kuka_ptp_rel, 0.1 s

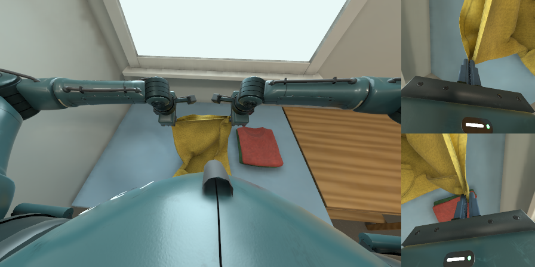R joints 91 33 -102 109 61 -71 -11, 506 -89 220, 44 5 -90, 89 6 44, 7. L joints 85 43 -96 116 56 -79 -8, 485 151 218, 44 4 -90, -90 -6 -44, 2. Torso joints 494. Base. Head 5 52. Camera 108 7 614, 61 5 -79, 9 -100 0

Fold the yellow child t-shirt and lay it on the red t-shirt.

R: PTP_REL {A1 -0.14, A2 -0.16, A3 -0.02, A4 -0.62, A5 0.17, A6 0.25, A7 -0.41}
R: GRIP(7.7)
L: PTP_REL {A1 -0.10, A2 -0.19, A3 -0.03, A4 -0.61, A5 0.13, A6 0.25, A7 -0.35}
L: GRIP(0.0)
SET_base({forward -1.3, left 0.0, turn_left 0.00})
